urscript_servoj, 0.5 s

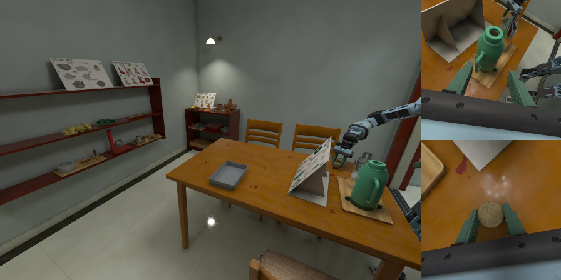R joints 36 62 -55 103 -125 47 4, 425 -329 795, 35 24 -90, 57 -82 0, 41. L joints 54 48 -22 94 -75 90 -55, 475 252 1096, 4 -79 -61, -100 -5 -1, 60. Torso joints 504. Base. Camera 1183 913 1413, 13 -93 -36, -99 -13 -1
servoj([0.6211, 1.0765, -0.9515, 1.8055, -2.1773, 0.8279, 0.0707]) # right
rq_move(160) # right
servoj([0.9414, 0.8315, -0.3858, 1.6480, -1.3028, 1.5759, -0.9556]) # left
rq_move(116) # left
set_torso([0.504])
set_base([0.000, 0.000, 0.0000])

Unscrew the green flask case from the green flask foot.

servoj([0.6198, 1.0885, -0.9475, 1.8207, -2.1728, 0.8322, 0.0751]) # right
rq_move(88) # right
set_base([0.000, 0.000, 0.0001])
